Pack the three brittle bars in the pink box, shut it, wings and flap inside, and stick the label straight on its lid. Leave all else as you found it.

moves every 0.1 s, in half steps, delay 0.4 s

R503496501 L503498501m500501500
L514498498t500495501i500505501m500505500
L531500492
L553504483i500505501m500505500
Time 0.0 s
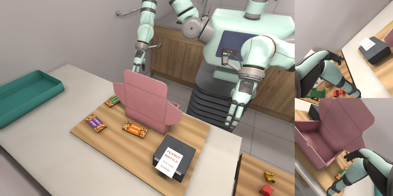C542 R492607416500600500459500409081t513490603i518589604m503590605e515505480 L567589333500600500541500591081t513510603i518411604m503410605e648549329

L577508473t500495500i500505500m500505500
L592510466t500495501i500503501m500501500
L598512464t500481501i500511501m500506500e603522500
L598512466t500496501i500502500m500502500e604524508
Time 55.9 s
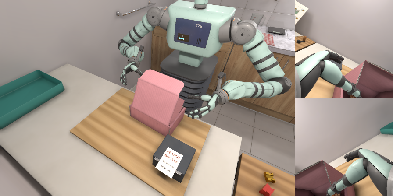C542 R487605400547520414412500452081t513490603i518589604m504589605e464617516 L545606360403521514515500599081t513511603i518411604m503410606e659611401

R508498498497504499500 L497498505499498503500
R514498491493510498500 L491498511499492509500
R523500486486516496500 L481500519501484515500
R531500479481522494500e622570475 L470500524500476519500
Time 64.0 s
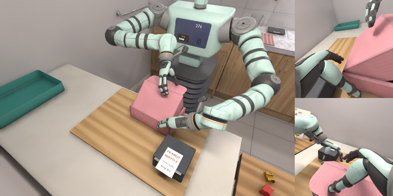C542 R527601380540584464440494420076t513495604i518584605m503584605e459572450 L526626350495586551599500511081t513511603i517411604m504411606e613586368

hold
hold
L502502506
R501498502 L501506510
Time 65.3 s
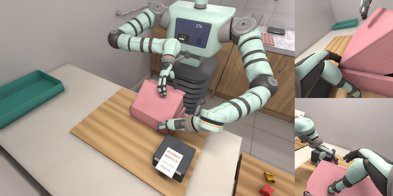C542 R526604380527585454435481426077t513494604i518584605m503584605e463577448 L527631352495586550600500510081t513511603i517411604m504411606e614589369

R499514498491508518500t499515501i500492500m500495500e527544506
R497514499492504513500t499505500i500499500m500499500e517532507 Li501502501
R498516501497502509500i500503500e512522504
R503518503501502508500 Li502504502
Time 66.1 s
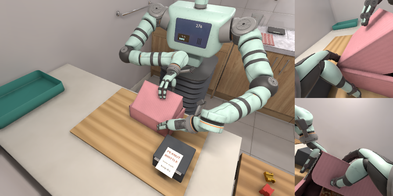C542 R525611377495580440437451440058t515506605i518574606m504578605e474597449 L527631352495586550599500510081t513511603i517408603m504411606e614589369

Ri500497499
R498500501t499505500m500497500
R499506503504498499500t499507500i500496500m500496500
R501516504507498496500i500496500m500496500
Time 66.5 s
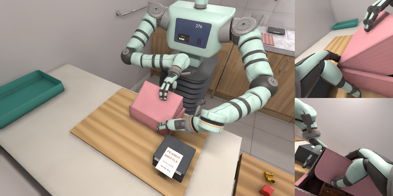C542 R525613378491581442438450440054t514507605i518572606m504576605e476599449 L527631352495586550599500510081t513511603i518410604m504411606e614589369

R504522505510498499500m500496500
R508524506516496503500t500504500i500497500
R515518506524494503500t501503500i500499501e509494489
R518510505533494498500t501502500i500500501m500498500e514492485
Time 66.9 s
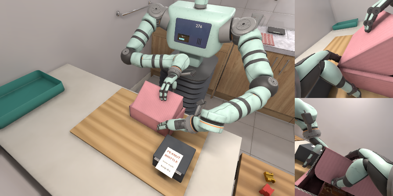C542 R525614378492581443438451439052t514508605i518571605m504575605e476599449 L527631352495586550599500510081t513511603i518411604m504411606e614589369

R516508510537494496500t500501500i500499500m500499500e515496489 Li501503501
R511508513539494496500t500501500i500499499m500499500 L501496502
R506508513536494495500t500499500i500500499m501500500 L494484496
R501508510534496495500t500497500i500501500m500501500 L489468487t500497501i500503501m500503500
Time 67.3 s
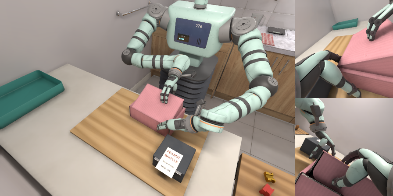C542 R527619379492587452440457432052t513508605i518570605m503574605e477600448 L527631352495586550599500510081t513511603i518411604m504411606e614589369

R499510509530498496500t500496500i500502500m500501500 L495446478501494497500t500492501i499507500m500508500
R498510507524500496500t500493500i500508500m499504500 L503430472507482496500t500489501i499511500m500511500
R497508505516500497500i500508500m499504500e499488492 L522436451518462490500t499488500i499509499m500511499
R499508503508500499500i500508500m499504501e492480490 L536450431527446487500t499488500i500509499m500511500
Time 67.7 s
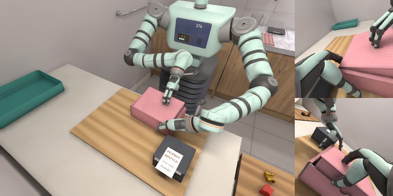C542 R529621382496597477443479421053t513508605i518571605m504577605e481600446 L527630351495586550599500510081t513511603i519414605m504411606e613588369

R499506503504500501500i500502500e493482492 L543466425530438484500t500488500i500510500m500512500
R499504503i500499500m499503501e492486494 L543474425532436483500t500487500i500512500m500512500
Re495490497 L542486429532436483500t500489500i500505500m500512500
R497498503 L541496432532436481500t500496500i500505500m500505500
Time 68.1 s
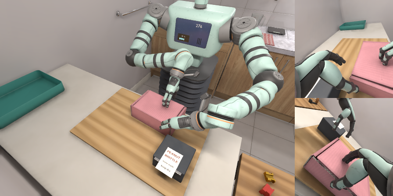C542 R529623383498600494443494418062t513503605i518576605m504579604e483599445 L527619345492584553598497520068t513502605i518423606m504419605e614581367

R497484503 L540504436530440482500t500497500i500503500m500504500
R497468505497500497500t500502499i500496500m500498500 L538510441528444482500t500501500i500501500m500501500
R501454521486494482500t500507500i500491500m500490500 L528508457521456487500t501490498i500506499m500504499
R502452539474488466500t500511500i500487500m501489500 L519504475514470491500t500499500i500501500m500501500
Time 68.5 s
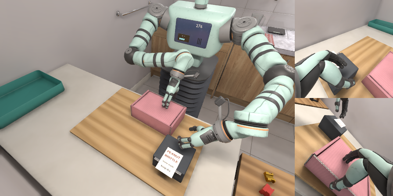C542 R530624383497600497443496418067t513501605i518579605m503581605e481596443 L537612327471570565573472563038t513486605i518436605m504435605e619574365

R500466552467484456500t499512500i500487500m500488500 L508498491507484496500t500492499i500506499m500503499
R500480559462482447500t499511500i500488500m500488500 Lt499502500i500498500m500499500
R502488558459482444500t500510500i500488500m500488500 Lt500502500
R504490558457480447500t500509500i500489500m500488500
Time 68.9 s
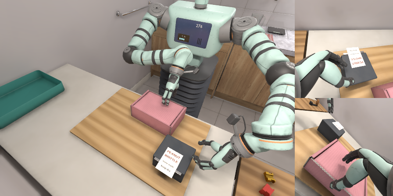C542 R530619385504600493445496417062t513503604i518575605m503579605e478595445 L545614313452561563538450578032t513483604i518439605m504439605e618571365

R505490555458480449500t500510500i500495500m500488500e460538641
R503492549461482452500t500506500i500496500m500494500e475528635
R502494539471486463500t500504500m500495500e492522606
R503494528479490475500t500500499m500499500e502514571
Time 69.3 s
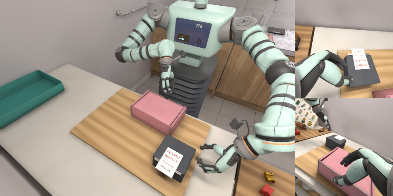C542 R531613395542585469453491412034t512516605i518560605m503564606e465606466 L545614312448560562532447578028t513480604i518440605m504440605e618570364

R503498516489496485500t501506498i500495499m500496499e502506537
R502500506t500502499i500499499m500498499e500502513
Rt501508499i500496499m500497499
Rt501512497i499494498m500496499
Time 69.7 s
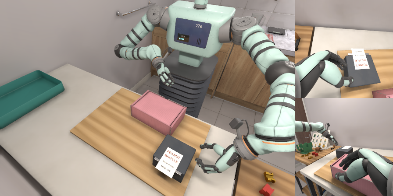C542 R533611405571556457460482410017t513524605i518553605m503554606e459613494 L545614312449560562532447578030t513482604i518439605m504439605e618571364

Rt501513495i499492497m500496498 B501500499
Rt499495502i500504502m500502501 B505505489
Ri501506502 B513513472
B520520457
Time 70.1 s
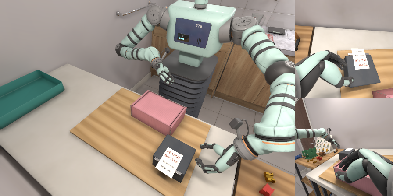C542 R533611407575549456461480410010t513528603i518550604m503551605e459613499 L545614312449560562532447578030t513482604i518439605m504439605e618571364

B524524449
Ri500501500 B524524449
Rt500499500 B519519459
B511510477
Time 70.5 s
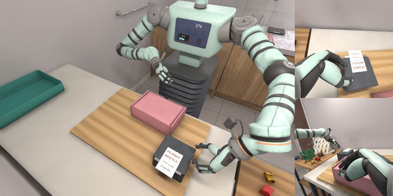C542 R532610407574549454458479411003t513533602i517548604m503550604e461613500 L541613311450560562534447578030t513482604i518439605m504439605e614571359

hold
hold
hold
hold
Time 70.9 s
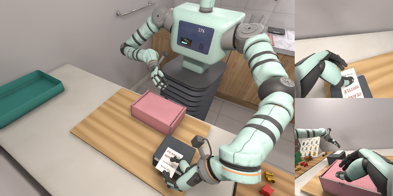C542 R523611396566550443445480419012t513527605i518552605m503552605e468613502 L517615300461559570546446571030t513482604i518439605m504439605e598571341

hold
L501502496
hold
hold
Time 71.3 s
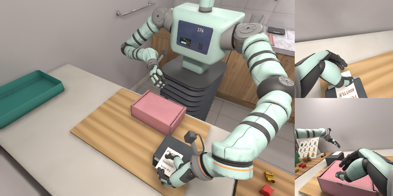C542 R522610399565549442444479420013t513526605i518552605m503552605e468614503 L515613303462560570547447571030t513482604i518439605m504439605e597570339

hold
hold
L503512501
L502530499
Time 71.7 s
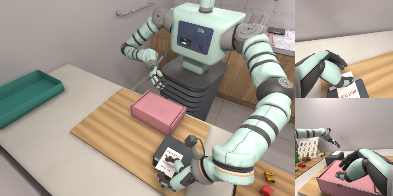C542 R522611397565549442444480420013t513526605i518552605m503552605e468613502 L516614301462560571547446570030t513482604i518439605m504439605e597571339

L504542501
L508546504498498501500t500498500i500502500m500502500
L510532511t500496500i500504500m500504500
L513514519
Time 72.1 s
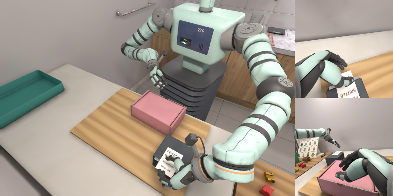C542 R522610398565549442444480420013t513526605i518552605m503552605e468613502 L516615302462560570547447571030t513482604i518439605m504439605e597571339

L509504516t500497500i500504500m500504500
Lt500497500i500504500m500504500
Li500504500m500504500
L501496502t500497500i500504500m500504500
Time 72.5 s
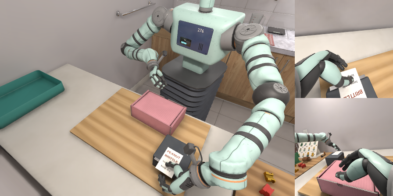C542 R522611398565549442444480420013t513526605i518552605m503552605e468614502 L517624302461560570546447571027t513481604i518441605m504441605e598576340

Lt500497500i500504500m500504500
Li500504500m500504500
L501494504t500497500i500504500m500504500
L501492504t499497500i500504500m500504500
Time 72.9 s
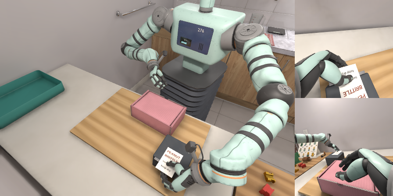C542 R522611398565549442444480420013t513526605i518552605m503552605e468613502 L518625304461560570546447571020t513477604i518445605m504445605e601577340

L501490502t499497500i500504500m500504500
L501488502t500497500i500504500m500504500
L501490502t500496500i500505500m500504500
L501490504i500505500m500504500
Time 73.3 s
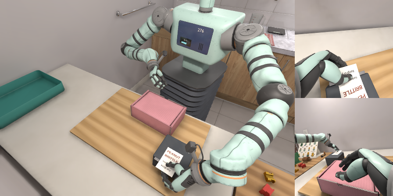C542 R522611398565549442444480420013t513526605i518552605m503552605e468614502 L518625304461560570546447571012t513474604i518450605m504450605e601577340

L502484506t500496500m500504500
L505476509t500496500
L508472510t500497499i500503499m500500499
L506470511t501492497i499506497m500501498
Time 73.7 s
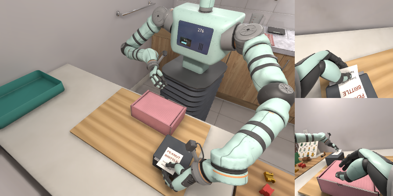C542 R522611398565549442444480420013t513526605i518552605m503552605e468614502 L518624304461560570546447571003t513471604i518455605m504455605e601576340

L506464511t502486494i499510495m500504497
L508454512t502486494
L509446514i499510496
L509442516i498509496m500505498
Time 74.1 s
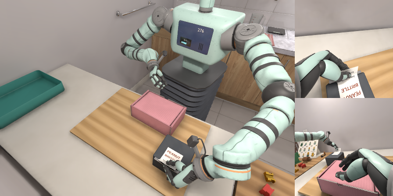C542 R522611398565549442444480420013t513526605i518552605m503552605e468613502 L519620305461560570546447571000t513468605i518457606m504458605e604574339

L509448514
L506460511
L504476507
hold
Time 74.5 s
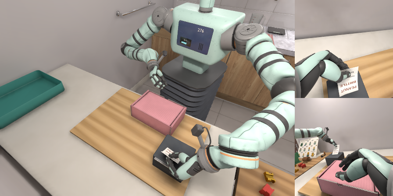C542 R522611398565549442444480420013t513526605i518552605m503552605e468613502 L520611307461560569546447572000t513467603i519459605m504457604e608569338

hold
hold
L498498520
L496498539e515490499
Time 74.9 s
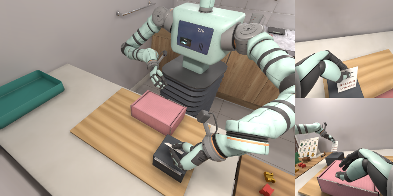C542 R522611398565549442444480420013t513526605i518552605m503552605e468613502 L522603309461560570546447571000t512467603i516459605m503458604e611565338

L495498563499500498500
L495498582
L492500593501500497500
L492500599501500496500
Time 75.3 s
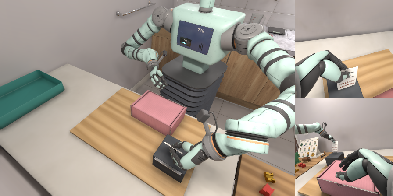C542 R522611398565549442444480420013t513526605i518552605m503552605e468613502 L521603310461560570546447571000t512467603i516459605m503458604e612565338

L492500599
L491500600501502497500
L491500600501502497500
L491500600501500497500
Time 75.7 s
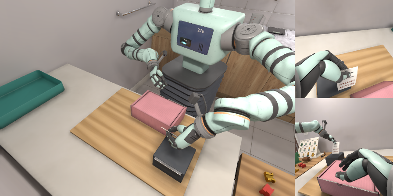C542 R522610398565549442444480420013t513526605i518552605m503552605e468614502 L520603327462561569545447572000t512467603i516459605m503458604e618562338

L492500599501500497500
L492500597
L493504589501500497500
R500498500 L494508571
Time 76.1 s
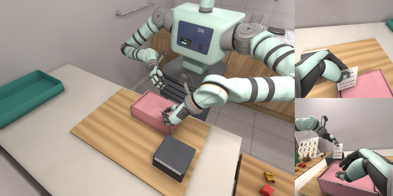C542 R522611398565549442444480420013t513526605i518552605m503552605e468614502 L518604349463562569544446572000t512467603i516459605m503458604e619559338

R501506491 L497524543499500498500
R501514479 L499538515t501487495
R501522464 L495538497
R500530456 L491532486
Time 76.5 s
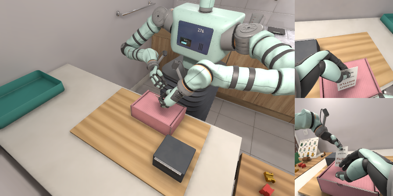C542 R522611398565549442444480420013t513526605i518552605m503552605e468614502 L516605369464562569543445572000t512467603i516459605m503458604e614559338

R500530460498500501500 L491532486
R501524470 L495526491
R499520484 L497514499
R498518492
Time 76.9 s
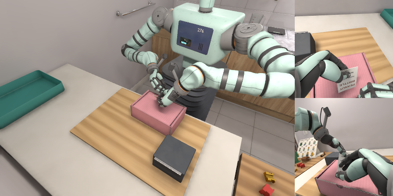C542 R522614393565549442444480420013t513526605i518552605m503552605e469615498 L515612374465563569542445572000t512467603i516459605m503458604e611563338

R499518496
R497516497
R497508499
hold
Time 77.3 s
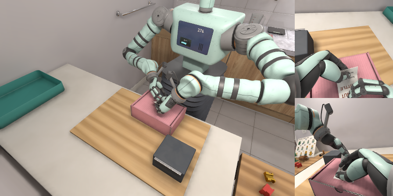C542 R522620385565549442444479420013t513526605i518552605m503552605e472618494 L513618372465563570542444572000t512467603i516459605m503458604e610567338

Lm501505497
hold
hold
Rm499502501
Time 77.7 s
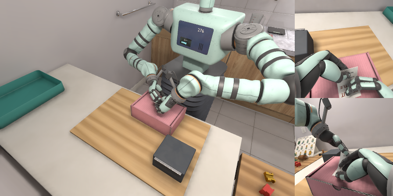C542 R521623385565548442444479420013t513526605i518552605m504551605e473619494 L513618372464563569542445572000t512467603i516459605m503458604e609567338

hold
L501496497
hold
Rm499502501
hold
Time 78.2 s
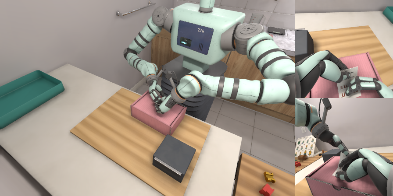C542 R521623384565548441444479420013t513526605i518552605m504551605e473619494 L513618372464563569542445572000t512467603i516459605m505459604e609567338

hold
Lt501493498i501505498m500503498
R500504500 Lt499500500i500501500m500501500
Rm498502501 Lt500501500i500499500m500499500
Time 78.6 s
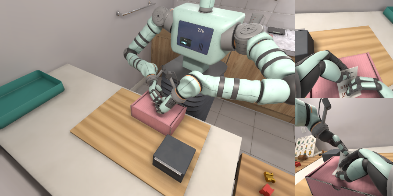C542 R521623384565548441444479420013t513526605i518552605m504552605e473619494 L513618372464563569542445572000t512467603i516459605m505459604e610567338

Lt500501500i500498500m500498500
L501498502t500502500i500497500m500497500
Lt500503500i499497500m500497500
Lt500505500i499491500m500493501
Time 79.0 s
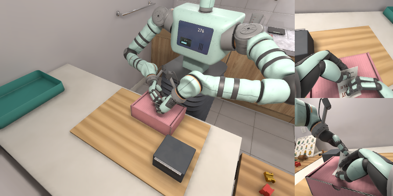C542 R521623384565548441444478420013t513526605i518552605m504552605e473619494 L513618372464563569542445572000t512468604i516459605m505459604e610567338

Lt501503500i501490500m499493501
Li501490500
Li501493499m499497500
Rm499502501 Li502495500
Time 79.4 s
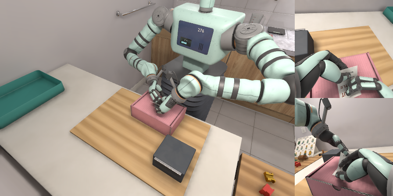C542 R521623384565548441444478420013t513526605i518552605m503552605e473619494 L513618372464563569542445572002t511470604i516456605m505456604e610567338

hold
Li502498501
Rm500501502 Li502499501
Li501500501
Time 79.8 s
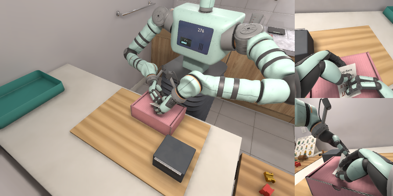C542 R521623384565548441444478420013t513526605i518552605m503553605e473619494 L513619372465563569542445572013t512473604i516446605m504449605e610567338

Li500503500
L496498495i499504500
L489498485
L484496478
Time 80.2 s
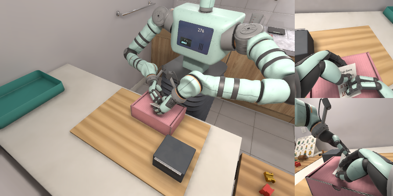C542 R521623384565548441444478420013t513526605i518552605m503553605e473619494 L513618372464563569542445572015t512473604i518444605m504448605e610567338

Rm499501501 L483494474
R503498501 L479486467t500507501i500494500m500493501
R503488501 L472470459t500509501i500492500m500491501
R494484489m499501500 L479452450t500506500i500495500m500494500
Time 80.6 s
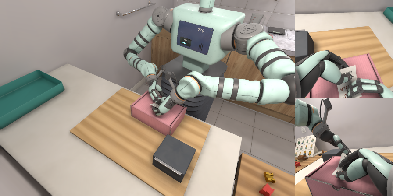C542 R521623384565548441444478420013t513526605i518552605m504552606e473619494 L512618370465563569542445572013t512473604i518447605m504448605e609567338

R480488471m500500499e478476471 L499436439t500508500i500493500m500493500
R478498471m500499499 L523432436t500511500i500489500m500489500
R490512489m501499499 L540434441t500516500i500484500m500485500
R500514500 L539444453t500518500i500482500m500482500
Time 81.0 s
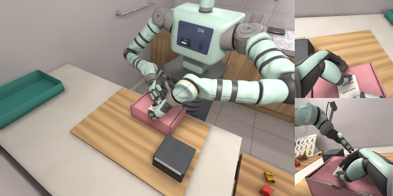C542 R521623384565549442444479420014t513526605i518552605m503553607e473619494 L507615362465563570542444572022t512478605i518443605m503443606e606566338

R503506503 L531456467t500519499i500482499m500482499
L519474481t501516498m500484499
Rm499498500 L506490492i500491498
R500498500 Li500495499m500495500
